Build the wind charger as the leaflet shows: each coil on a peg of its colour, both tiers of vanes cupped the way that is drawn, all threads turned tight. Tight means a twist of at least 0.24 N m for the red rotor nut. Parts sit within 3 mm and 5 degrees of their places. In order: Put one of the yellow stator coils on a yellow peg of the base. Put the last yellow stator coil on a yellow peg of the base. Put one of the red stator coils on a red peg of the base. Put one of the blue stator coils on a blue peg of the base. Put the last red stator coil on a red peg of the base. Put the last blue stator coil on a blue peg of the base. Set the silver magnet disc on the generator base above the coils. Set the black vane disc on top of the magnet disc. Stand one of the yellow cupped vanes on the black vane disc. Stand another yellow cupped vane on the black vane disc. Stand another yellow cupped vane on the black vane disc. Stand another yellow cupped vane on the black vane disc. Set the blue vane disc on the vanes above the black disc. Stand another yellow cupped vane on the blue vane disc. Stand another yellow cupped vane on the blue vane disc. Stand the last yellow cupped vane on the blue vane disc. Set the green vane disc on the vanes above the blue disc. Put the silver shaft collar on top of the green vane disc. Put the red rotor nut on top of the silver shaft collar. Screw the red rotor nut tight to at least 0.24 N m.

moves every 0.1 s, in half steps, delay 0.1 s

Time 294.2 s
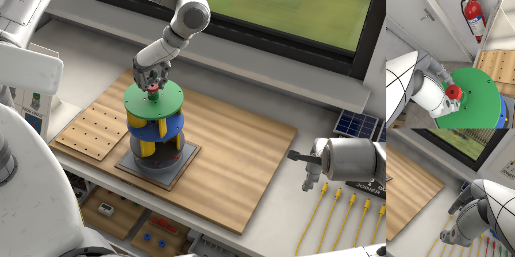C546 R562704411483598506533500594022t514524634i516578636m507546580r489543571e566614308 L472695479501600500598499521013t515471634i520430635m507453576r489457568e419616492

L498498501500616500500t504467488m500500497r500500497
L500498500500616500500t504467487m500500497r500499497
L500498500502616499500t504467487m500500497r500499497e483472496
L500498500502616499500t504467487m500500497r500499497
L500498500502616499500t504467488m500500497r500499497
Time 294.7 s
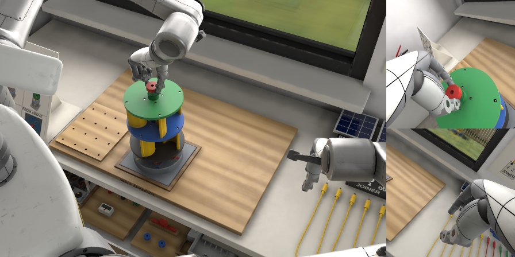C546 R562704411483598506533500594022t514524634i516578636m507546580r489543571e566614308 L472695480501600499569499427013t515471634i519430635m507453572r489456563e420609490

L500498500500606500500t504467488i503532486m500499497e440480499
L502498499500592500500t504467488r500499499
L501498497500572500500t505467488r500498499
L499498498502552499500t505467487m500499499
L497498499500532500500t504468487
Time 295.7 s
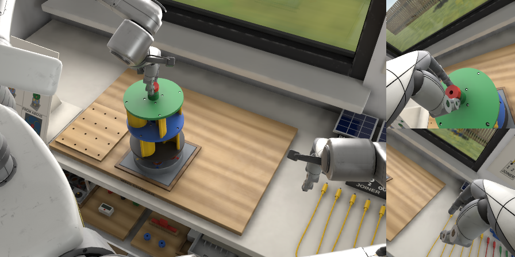C546 R562704411483598506533500594022t514524634i516578636m507546580r489543571e566614308 L472695480500600500487500401014t515470634i516429635m507451567r489453560e401604490

L499498498500538500500t504468488
L499498498500558500500t504468488e440498495
L497498499500572500500t504468488
L497498499499570498500t504468488
L497498499499560498500t504468488
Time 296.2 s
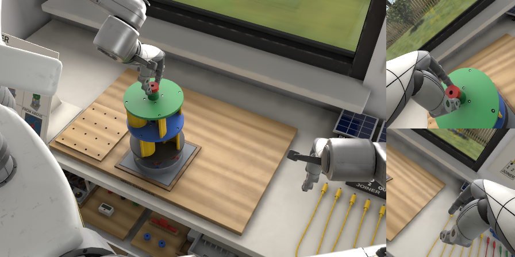C546 R562704411483598506533500594022t514524634i516578636m507546580r489543571e566614308 L472695480499600500448499414014t515470634i516429635m507451567r489453560e390604489

L499498498499538498500t504468488
L500498500500518500500t504468488i506532486
Lt503468488i506533486
Lt503468488
Lt503471490i505530488
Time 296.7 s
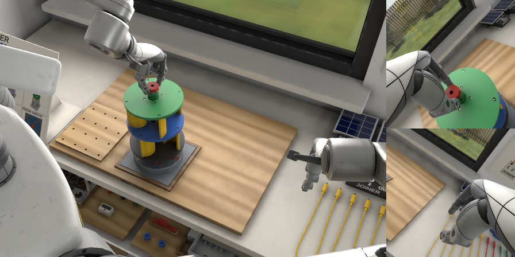C546 R562704411483598506533500594022t514524634i516578636m507546580r489543571e566614308 L472695480499600500432500427014t515471634i516429635m507451567r489453560e381605487

Lt501486497i502514496
L499496498t500500499i497500500
Lt500501500i489495500
hold
L494498502t500499500i498499500
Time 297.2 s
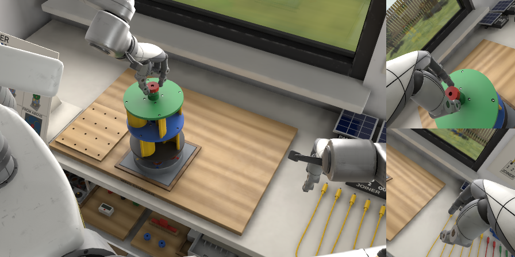C546 R563704411483598506533500594022t514524634i516578636m507546580r489543571e566614308 L473695479499600500431500428018t515473634i517427635m507451567r489453560e381605487

Lt500501500i499498500
Lt499505500i499494500m500501502r500501502
L501496497t499509500i500491500m500501506r500502505
L501480497500498500500t498509500i500491500r500501505
L499458498500494500500t499505500m500500506r500501506
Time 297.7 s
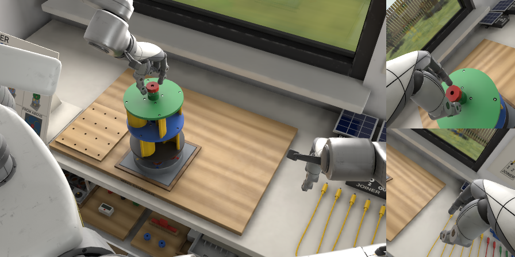C546 R562704411483598506533500594022t514524634i516578636m507546580r489543571e566614308 L473695480499600500431499428027t514479634i516420635m507452571r489455563e381605487

L489432506500484500500m500500506r500501506e482478487
L482414515500472500500m500501506e477476485
L472416528500464500500r500501503e473482485
L462434536500460500500r500501502e469488486
L452460542500460500500m500500501
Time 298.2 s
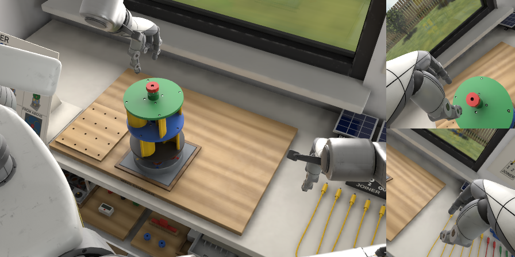C546 R562704411483598506533500594022t514524634i516578636m507546580r489543571e566614308 L468677484500600500447500415032t513483634i516416635m507453579r489456570e374601484

L447484541500460500500
L442504539501460502500
L437516537501460502500
L429522533501460502500
L424526531501460502500
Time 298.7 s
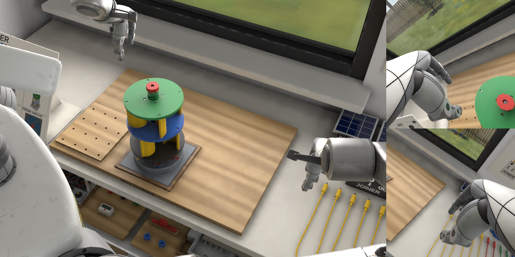C546 R562704411483598506533500594022t514524634i516578636m507546580r489543571e566614308 L454676495500600499480499402032t513483634i516416635m507453580r489457571e365602481

L415526530501460502500
L408522528503460501500
L418520520503464501500
L440520512501472502500
L467516504501482502500
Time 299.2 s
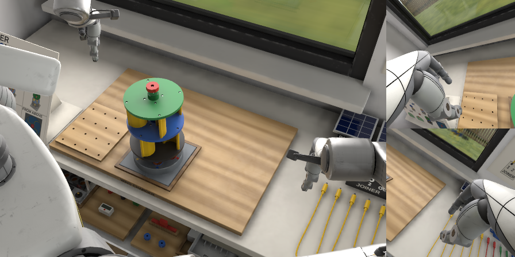C546 R562704411484598506533500594022t514524634i516578636m507546580r489543571e566614308 L433682502501600500513500401032t513483634i516416635m507453580r489457571e353607476

hold
hold
L501496497500500500500
hold
hold
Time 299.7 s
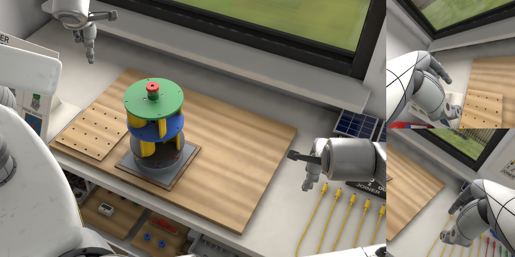C546 R562704411483598506533500594022t514524634i516578636m507546580r489543571e566614308 L431684503500600500519500402032t513483634i516416635m507453580r489457571e352608475

L499498496
hold
hold
hold
hold
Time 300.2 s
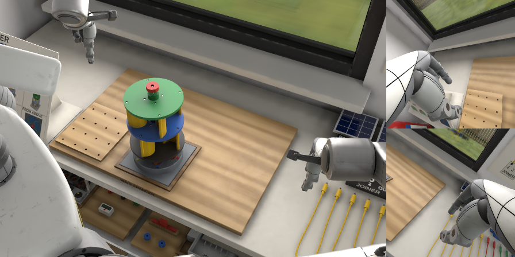C546 R562704411483598506533500594022t514524634i516578636m507546580r489543571e566614308 L431684503500600500519500402032t513483634i516416635m507453580r489457571e352608475

hold
hold
hold
hold
hold
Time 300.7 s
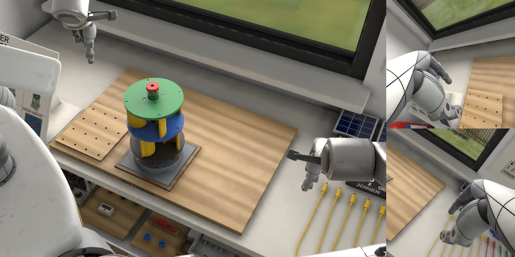C546 R562704411484598506533500594022t514524634i516578636m507546580r489543571e566614308 L431684503500600500519500402032t513483634i516416635m507453580r489457571e352608475

done
